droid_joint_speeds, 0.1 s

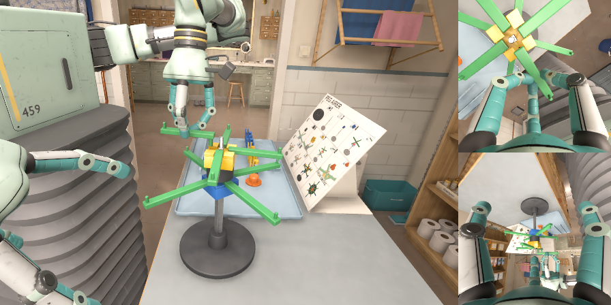R joints 78 80 -64 136 -94 79 80, 349 -233 268, 18 55 -81, -70 65 29, 142, tips 0 -82 147, 71 41 146, -71 41 146. L joints 101 28 -80 124 -109 106 -21, 369 46 291, 2 -17 -98, 9 -98 17, 8, tips 0 18 145, 6 -7 141, -6 -7 141. Torso joints 426. Base. Camera 552 -399 471, -19 88 -43, 97 24 5

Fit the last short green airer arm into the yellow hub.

[0.00, 0.00, 0.00, 0.00, 0.00, 0.00, 0.00, 0.00, 0.000, 0.000, 0.000, 0.000, 0.000, 0.000, 0.000, 0.000, 0.000, -0.08, 0.02, 0.03, 0.08, -0.10, -0.06, 0.25, 0.94, 0.000, 0.000, 0.000, 0.000, 0.000, 0.000, 0.000, 0.000, 0.000, 0.000, 0.000, 0.000, 0.00]
